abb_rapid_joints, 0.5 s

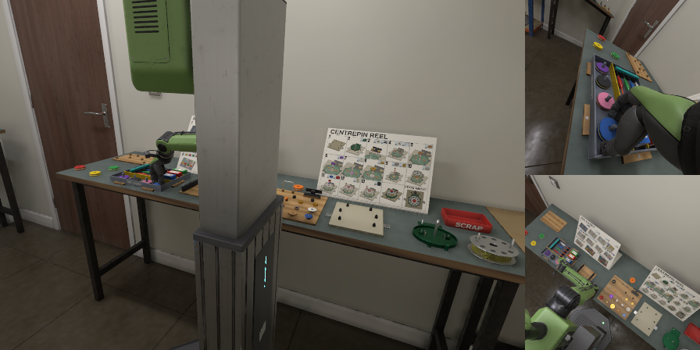R joints -5 22 89 -53 37, 453 -352 24, 0 -1 -100, 87 -49 1, 48, tips 15 15 124, 24 77 125, 6 77 126, -10 43 56. Torso joints 845. Base. Camera -358 539 455, 33 -89 -32, -93 -36 3
MoveAbsJ [-4.6,22.2,89.0,-52.8,37.0], vmax, fine, tool0;
g_MoveTo 47.7;
Set_thumb [14.6,14.6,124.4];
Set_index [23.8,77.2,125.5];
Set_middle [6.1,77.5,125.8];
Set_ring [-10.2,43.1,56.0];
Set_torso [845.3];
Set_base [0.0,0.0,0.0];

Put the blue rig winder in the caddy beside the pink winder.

MoveAbsJ [-5.6,23.7,95.5,-58.2,37.3], vmax, fine, tool0;
g_MoveTo 51.1;
Set_thumb [14.6,13.3,124.4];
Set_index [23.8,77.9,125.5];
Set_middle [6.1,78.2,125.7];
Set_ring [-10.2,42.1,58.0];
Set_base [-0.1,0.0,0.0];
